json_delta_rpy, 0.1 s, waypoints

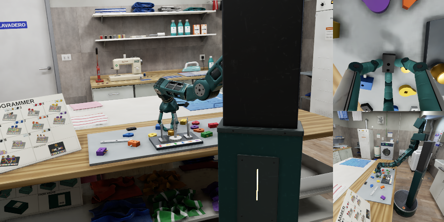R 376 451 28, 1 1 -100, -100 9 -1, 30, tips 0 -24 152, 21 12 151, -19 11 152. Base. Camera -1010 -24 473, 92 32 -23, 32 -95 -5

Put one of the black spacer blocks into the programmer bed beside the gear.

{"arm": {"position": {"x": -5.2, "y": -5.2, "z": 38.4}, "rotation": {"roll": 6.4, "pitch": -2.6, "yaw": -9.9}, "grip": 0.10, "thumb": {"thumb_x": 0.0, "thumb_y": 7.1, "thumb_z": -2.0}, "index": {"index_x": -8.0, "index_y": -5.0, "index_z": -3.0}, "middle": {"middle_x": 8.1, "middle_y": -5.0, "middle_z": -3.0}}}
